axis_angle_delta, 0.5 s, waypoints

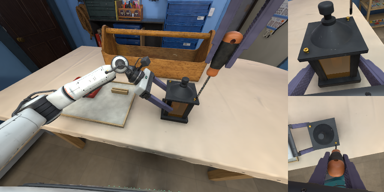R 387 -165 308, 0 0 -100, -47 -88 0, 33. L 451 -93 84, -11 -81 -57, -99 14 0, 102. Base. Camera 150 5 415, 69 4 -72, 6 -100 0

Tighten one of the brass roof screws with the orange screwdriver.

right position: 0.4 -0.2 0.0; rotation: 0.00 0.00 1.00 64.3; gripper: 0.0
left position: 0.0 0.0 0.0; gripper: 8.8
base: 0.0 0.0 0.0
